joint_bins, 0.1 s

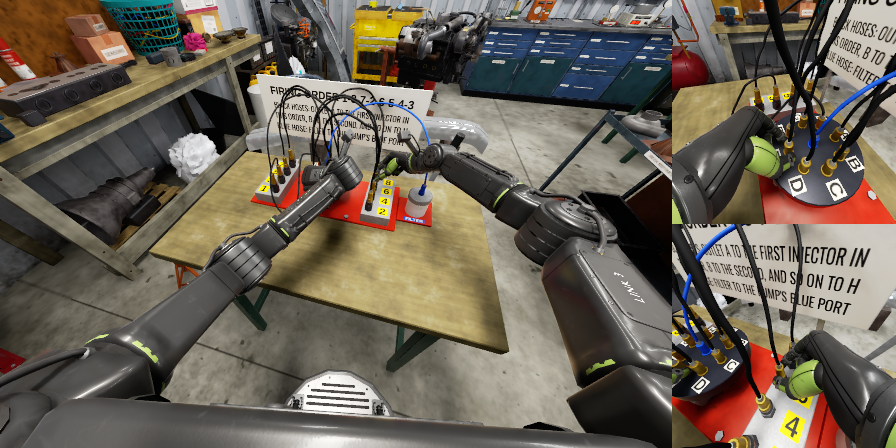R joints 76 24 -83 49 97 -33 30, 714 -99 107, 2 62 -78, 100 -4 -1, 4, tips 15 34 125, 16 62 126, 7 45 62, -10 43 56, -22 42 51. L joints 55 -1 -47 64 -13 -94 125, 676 83 108, 59 -11 -80, -22 -98 -2, 5, tips 16 -32 123, 16 -60 126, 7 -45 63, -10 -43 56, -22 -42 50. Torso joints 454. Base. Head 3 49. Camera 103 3 570, 65 4 -76, 6 -100 0

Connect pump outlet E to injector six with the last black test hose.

128 129 128 129 128 128 128 36 128 127 129 128 128 128 128 126 130 129 126 129 128 126 130 128 128 128 128 128 128 128 36 127 129 128 128 128 128 128 128 130 128 130 129 129 129 131 128 128 128 128 128 128
